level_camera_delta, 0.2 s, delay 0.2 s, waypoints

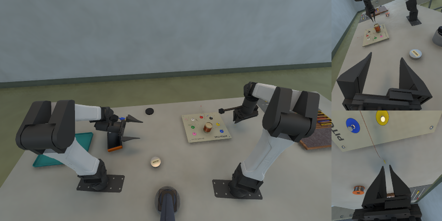R 412 600 469, 23 97 8, -14 -5 99, 15. L -128 516 351, 94 33 2, -13 42 -90, 75. Camera 645, 0 73 68, 100 0 0

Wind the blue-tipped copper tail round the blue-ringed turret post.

R509516497500498500500 L500500500
